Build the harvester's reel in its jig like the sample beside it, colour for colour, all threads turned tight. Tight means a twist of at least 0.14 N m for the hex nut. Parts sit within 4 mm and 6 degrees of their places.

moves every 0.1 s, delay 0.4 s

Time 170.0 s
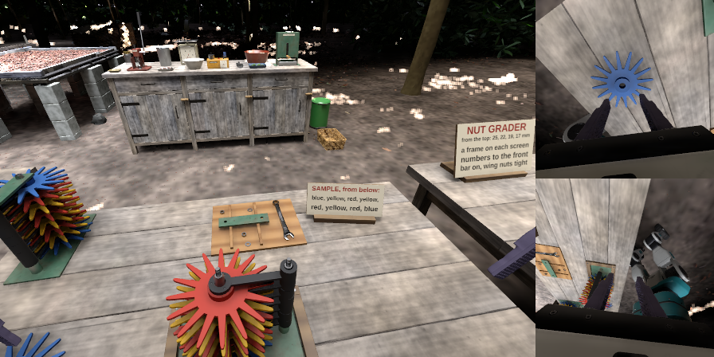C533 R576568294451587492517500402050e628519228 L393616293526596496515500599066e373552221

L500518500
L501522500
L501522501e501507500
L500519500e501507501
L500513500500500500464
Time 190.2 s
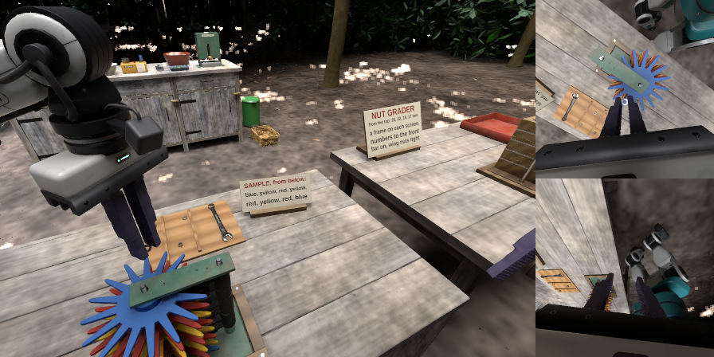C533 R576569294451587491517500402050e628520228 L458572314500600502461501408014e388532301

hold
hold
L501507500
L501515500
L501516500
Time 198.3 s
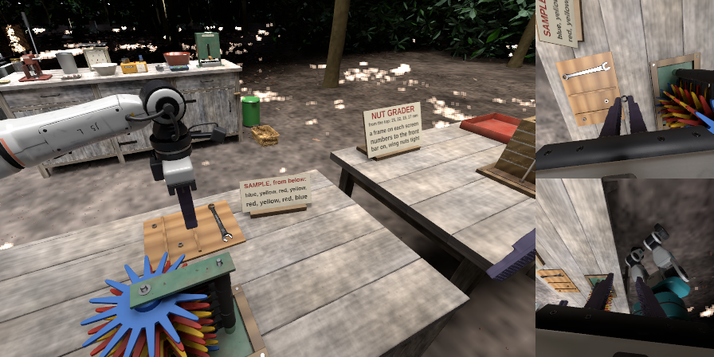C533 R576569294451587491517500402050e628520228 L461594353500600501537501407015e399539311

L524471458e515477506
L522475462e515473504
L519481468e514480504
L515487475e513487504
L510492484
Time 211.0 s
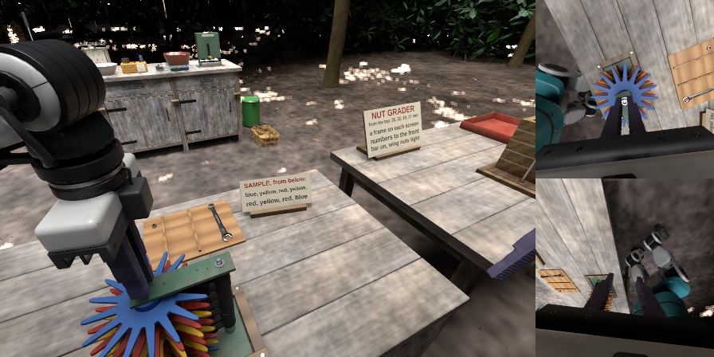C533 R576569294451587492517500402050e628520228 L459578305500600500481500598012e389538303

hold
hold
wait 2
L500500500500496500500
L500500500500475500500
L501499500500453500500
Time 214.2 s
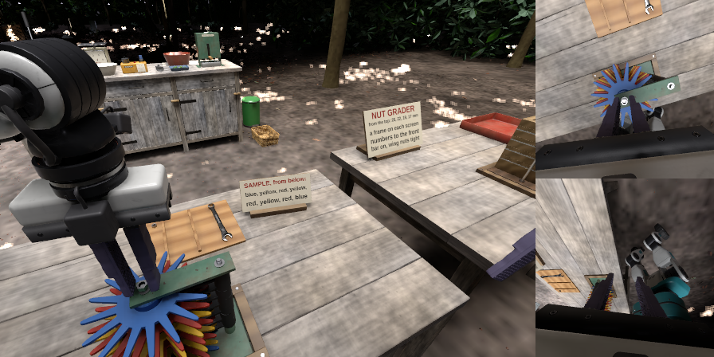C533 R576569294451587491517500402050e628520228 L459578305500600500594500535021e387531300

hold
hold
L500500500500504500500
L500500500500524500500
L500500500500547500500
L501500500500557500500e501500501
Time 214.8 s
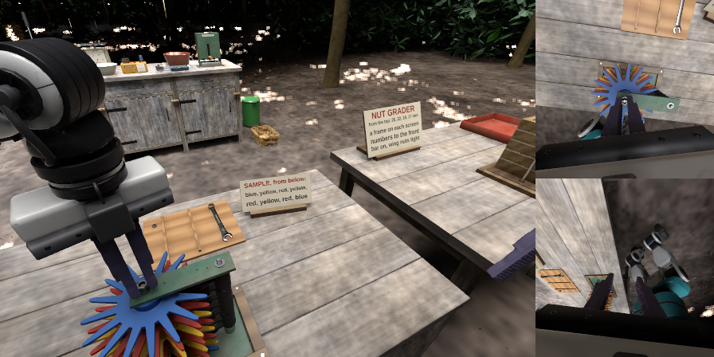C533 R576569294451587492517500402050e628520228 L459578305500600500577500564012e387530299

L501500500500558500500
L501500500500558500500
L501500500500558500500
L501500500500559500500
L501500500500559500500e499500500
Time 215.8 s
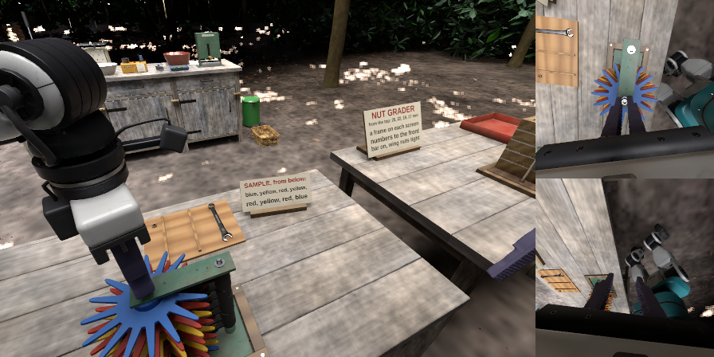C533 R576568294451587492517500402050e628520228 L459578305500600500555500416012e388532301

L501500500500559499500e501502500
L501500500500558500500
L501500500500558500500
L501500500499559500500e501500501
L501500500500559500500
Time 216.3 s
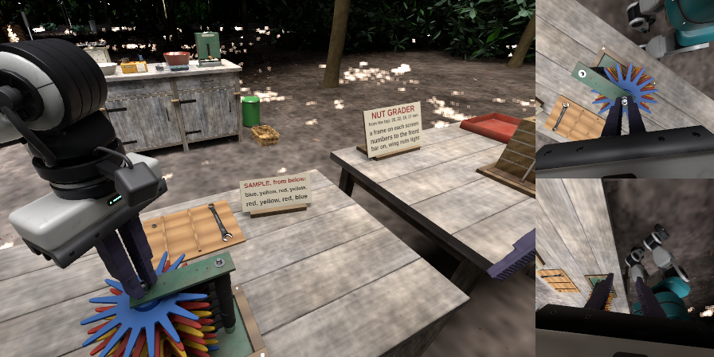C533 R576569294451587491517500402050e628520228 L459578305500600500449500414012e388534301

L501500500500558500500
L501500500500554500500
L501500500500534500500
L501500500500512500500
hold
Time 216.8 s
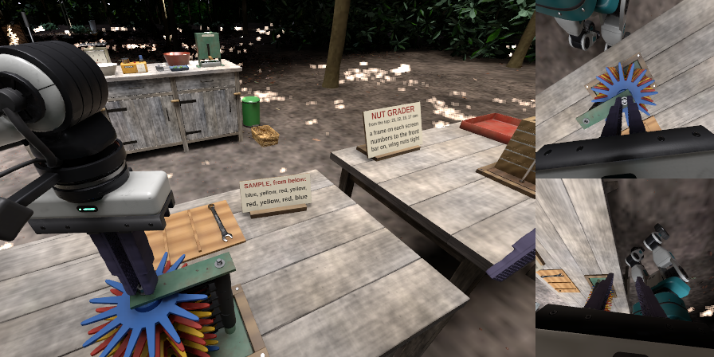C533 R576569294451587492517500402050e628520228 L459578305500600500400500507012e388535302

hold
L500500500500500500510
L500500500500500500509
hold
hold
L500500500500486500500
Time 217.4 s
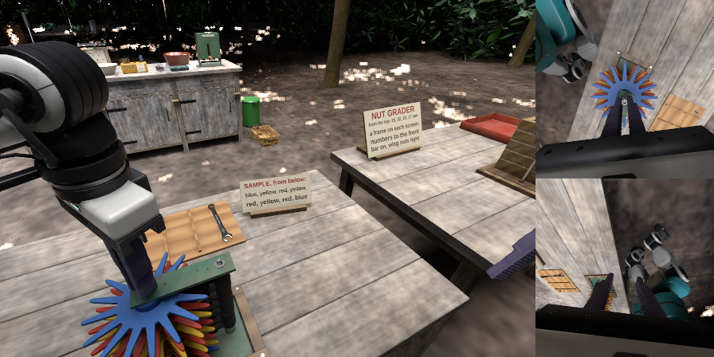C533 R576569294451587492517500402050e628520228 L459578305500600500417500556012e389537302

L500500500500463500500
L500500500500447500500
L500500500500442500500e499495498
L500500500500442500500
L500500500500442500500
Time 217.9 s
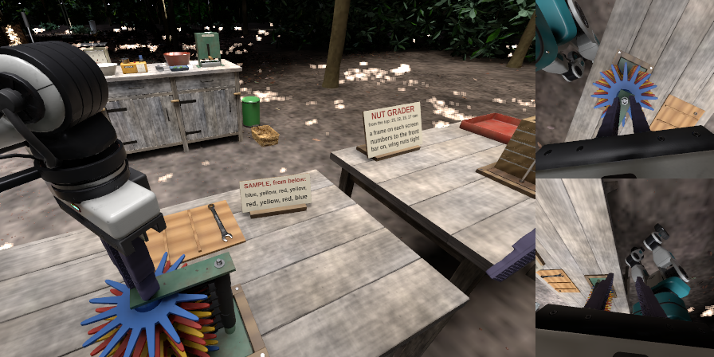C533 R576569294451587492517500402050e628520228 L459578305500600500413500549021e389537302

L500500500500441500500
L500500500500441500500
L500500500500441500500e498495497
L500500500500442500500
L500500500501442500500
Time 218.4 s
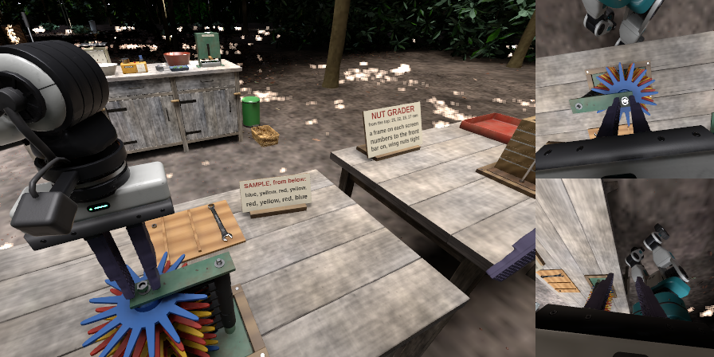C533 R576569294451587492517500402050e628520228 L459578305500600500414500449021e388535302

L500500500500441500500
L500500500500441500500
L500500500500442500500e498494497
L500500499500442500500
L500500499500442500500
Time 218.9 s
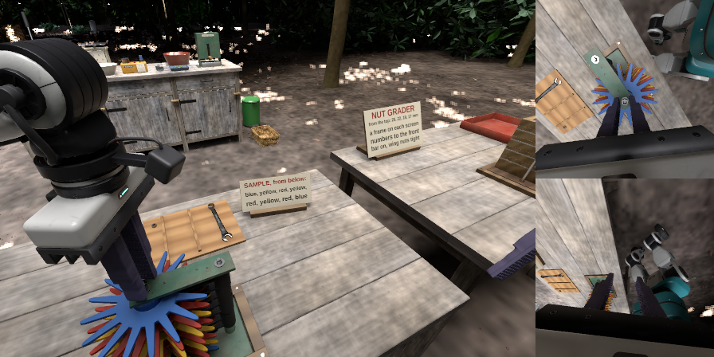C533 R576568294451587492517500402050e628520228 L459578305500600500508500400021e388533301

L500500500500442500500
L500500501500441500500
L500500500500448500500
L500500500500462501500
L500500500500477501479
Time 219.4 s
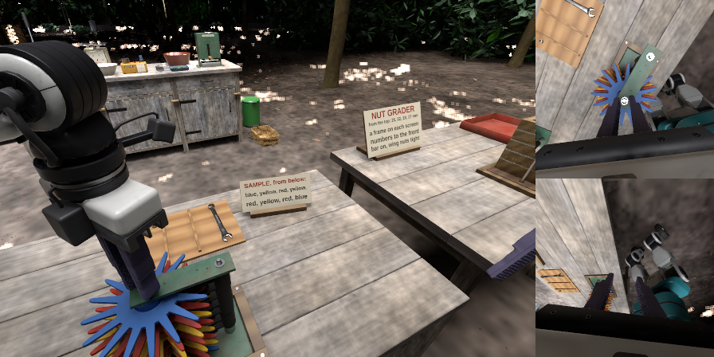C533 R576569294451587492517500402050e628520228 L459578305500600500593500463021e387532300

L500500500500490500500
hold
hold
hold
hold
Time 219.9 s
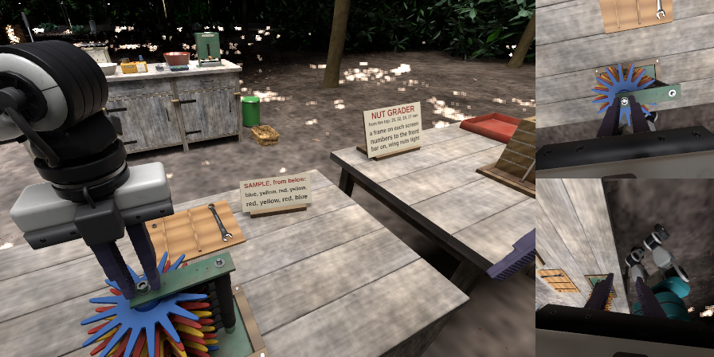C533 R576569294451587491517500402050e628520228 L459578305500600500591500542021e387531300

L501500500500513500500
L501500500500536500500e500498500
L501500500500553500500
L501500500500558500500
L501500500500558500500
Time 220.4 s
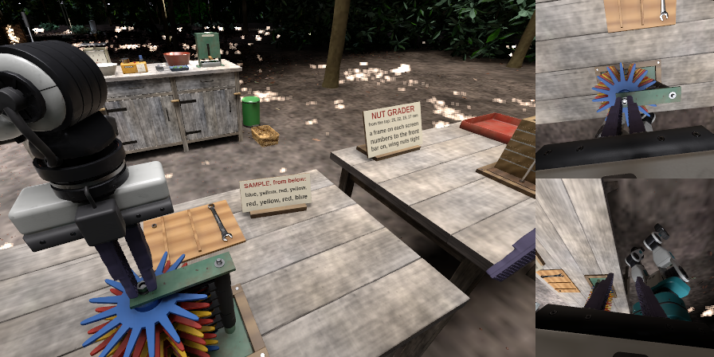C533 R576569294451587492517500402050e628520228 L459578305500600500590500544012e387531300

L501500500500558499500
L501500500500558499500
L501500500500558500500e499500500
L501500500500558500500
L501500500500558499500
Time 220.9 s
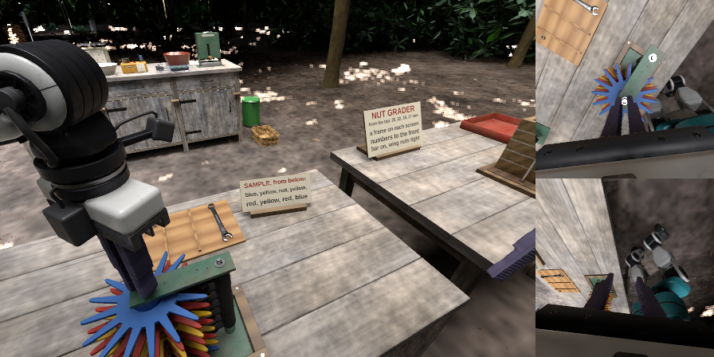C533 R576569294451587492517500402050e628520228 L459578305499600500585500447012e388532300

L501500500500558500500
L501500500500558500500
L501500500499558500500
L501500500499558500500e500501501
L501500500500558500500
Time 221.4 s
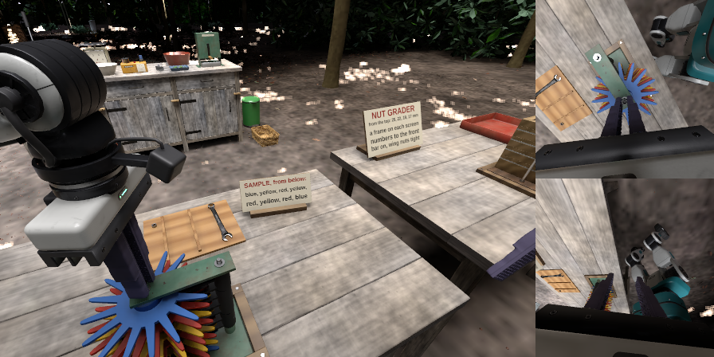C533 R576568294451587492517500402050e628520228 L459578305500600500491500400012e388533301

L501500500500558499500
L501500500500558500500
L501500500500558500500
L501500500500558500500e500500500
L501500500500558500500
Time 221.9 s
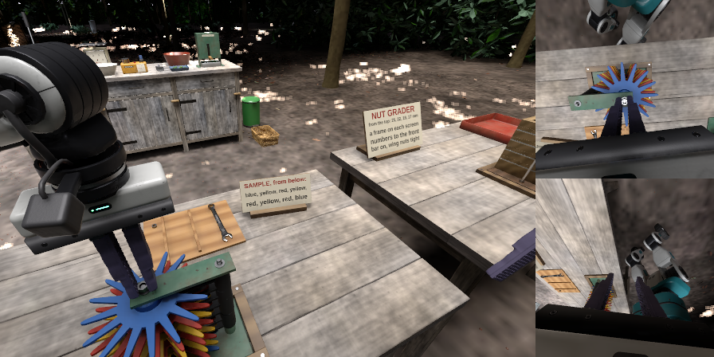C533 R576569294451587492517500402050e628520228 L459578305500600500412500453012e388535302

L501500500499558500500
L501500500499558500500
L501500500500549500500
L500500500500535499500
L500500500500520499500
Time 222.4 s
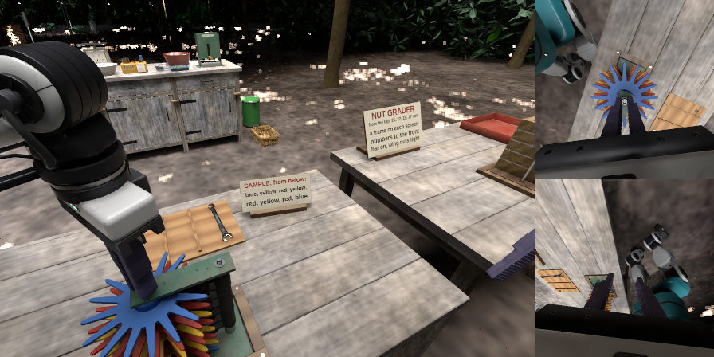C533 R576569294451587492517500402050e628520228 L459578305500600500425500566012e389536302

L500500500500508500500
hold
hold
L501500500500500500510
L500500500500500500509
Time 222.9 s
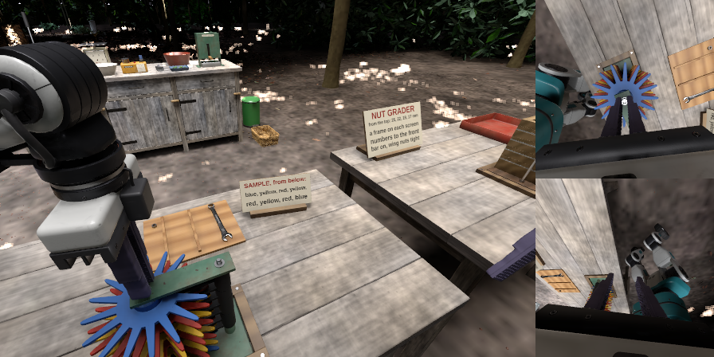C533 R576569294451587492517500402050e628520228 L459578305500600500482500598012e389538303

hold
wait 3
L500500500500487500500
L500500500500463500500e497495497
L500500500500447500500
L500499500500442500500
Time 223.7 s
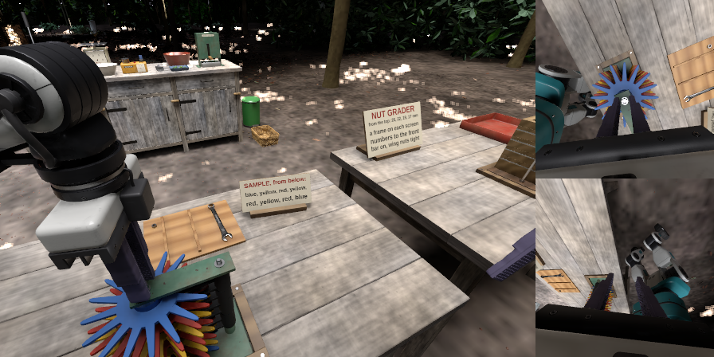C533 R576569294451587492517500402050e628520228 L459578305500600500483500599021e389538303

L501500500500442500500
L500500500500442500500
L500500500500441500500e498496498
L500500500500441500500
L500500500500442500500
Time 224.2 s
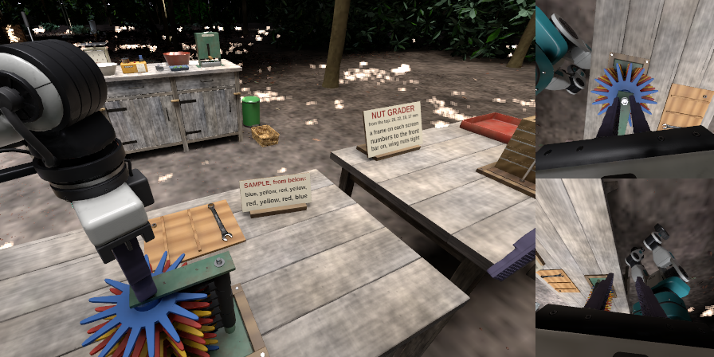C533 R576568294451587492517500402050e628520228 L459578305500600500431500573021e389536302

L500500500500442500500
L500500500500441500500e497495497
L500500500500441500500
L500499500500442500500
L500500500500442500500
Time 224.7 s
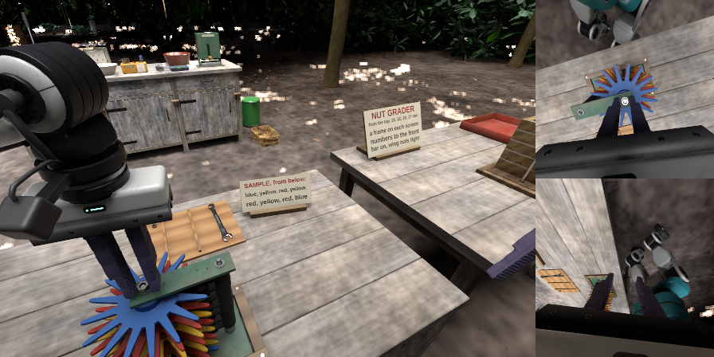C533 R576569294451587492517500402050e628520228 L459578305500600500404500471021e388535302

L500500500500441500500
L500500500500441500500
L500500500500442500500e499496498
L500500500500442500500
L500500500501441500500
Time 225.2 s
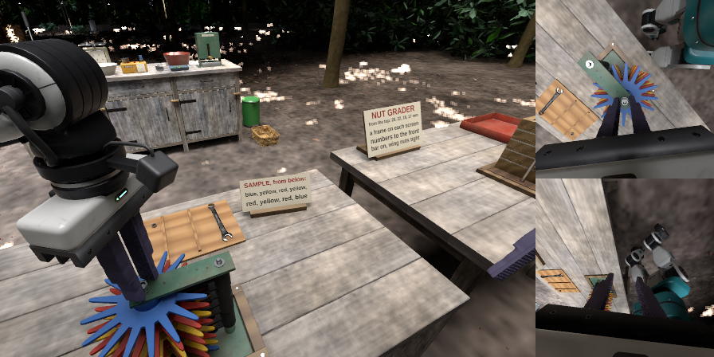C533 R576568294451587492517500402050e628520228 L459578305500600500494500400021e388533301

L500500500501441500500
L500500500500442500500e499496498
L500500500500442500500
L500500500500444500500
L500500500500448500500
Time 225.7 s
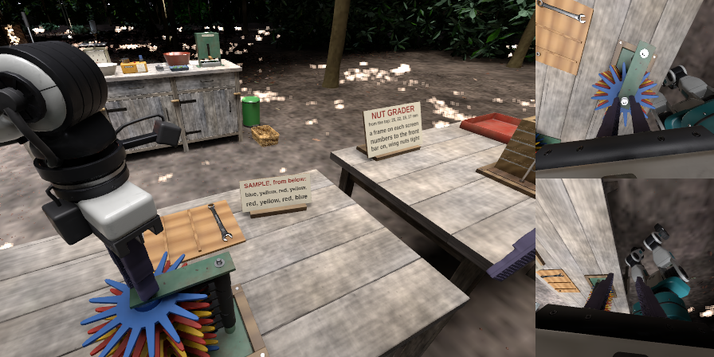C533 R576569294451587492517500402050e628520228 L459578305500600500587500450021e387532300

L500500500500462500479
L500500500500482500500
hold
hold
hold
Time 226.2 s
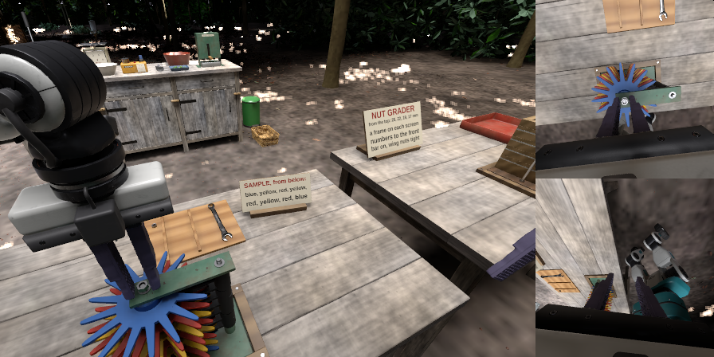C533 R576569294451587492517500402050e628520228 L459578305500600500586500551021e387531300

hold
L501500500500514500500e501497500
L501500500500537500500
L501500500500553500500
L501500500500558500500
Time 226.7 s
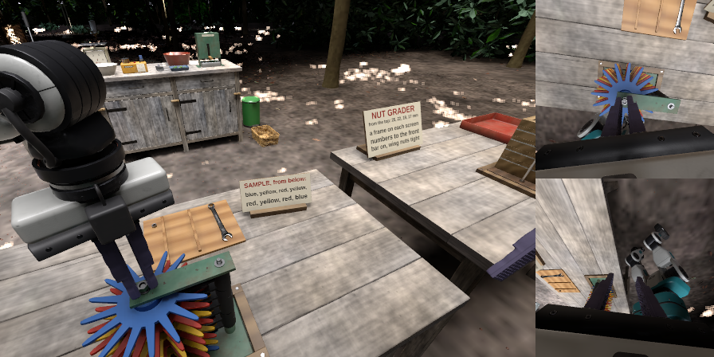C533 R576568294451587492517500402050e628520228 L459578305500600500576500564012e387531300

L501500500500558500500
L501500500500558500500e499501500
L501500500500559500500
L501500500499559500500
L501500500499559500500
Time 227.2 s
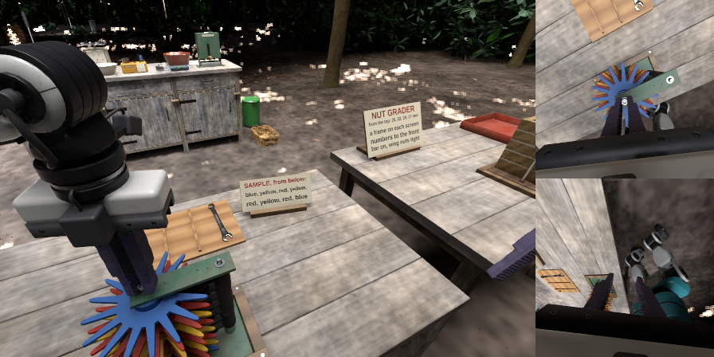C533 R576569294451587491517500402050e628520228 L459578305500600500600500500012e387531300

L501500500500558499500
L501500500500558499500e499501499
L501500500500559500500
L501500500500559500500
L501500500499558500500
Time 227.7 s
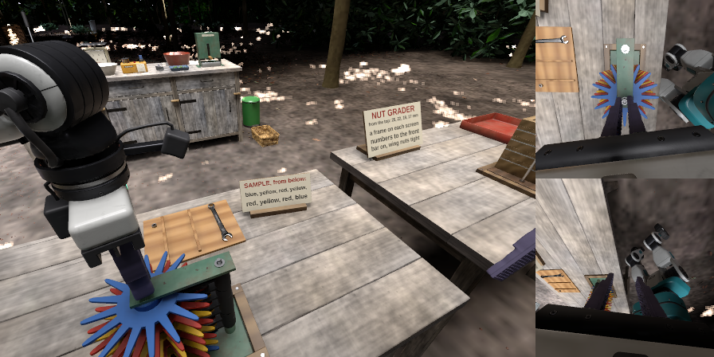C533 R576568294451587492517500402050e628520228 L459578305499600500545500411012e388533301

L501500500500558500500
L501500500500559500500e501501501
L501500500499559500500
L501500500499559500500
L501500500500559500500
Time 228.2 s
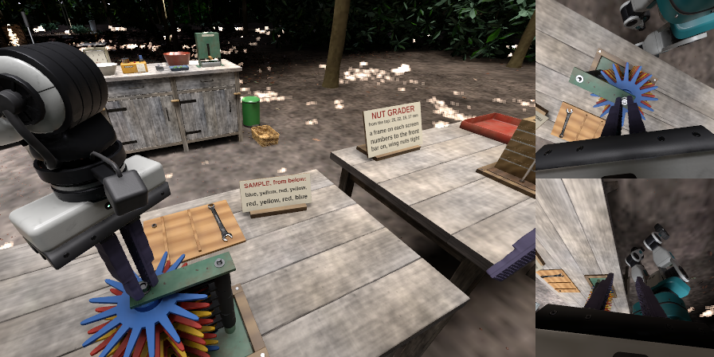C533 R576569294451587492517500402050e628520228 L459578305500600500440500420012e388534301

L501500500500558499500e499502499
L501500500500545499500
L501500500500522500500
hold
hold
